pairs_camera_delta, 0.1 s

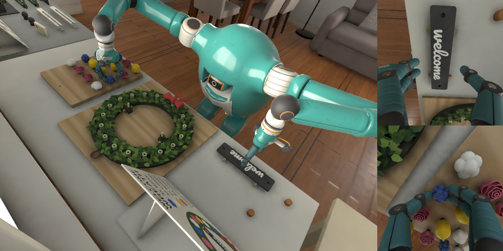R -351 -216 932, -16 66 74, -99 -8 -14, 31, tips 0 -25 145, 12 23 146, -12 24 146. L 223 105 729, -16 65 74, -67 48 -57, 80, tips 0 49 146, 12 -48 147, -12 -48 147. Base. Camera 1413, 16 -66 -74

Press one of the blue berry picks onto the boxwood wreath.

R: position x=+3 y=-10 z=-13 rotation rx=-0.1 ry=+0.0 rz=+0.0 grip=-15 thumb thumb_x=+0 thumb_y=+8 thumb_z=-2 index index_x=+0 index_y=-6 index_z=-1 middle middle_x=+0 middle_y=-6 middle_z=-1 | L: position x=+0 y=+0 z=+0 grip=+1 thumb thumb_x=+0 thumb_y=+0 thumb_z=+0 index index_x=+0 index_y=+0 index_z=+0 middle middle_x=+0 middle_y=+0 middle_z=+0 | base forward=+0 left=+0 turn_left=+0.0
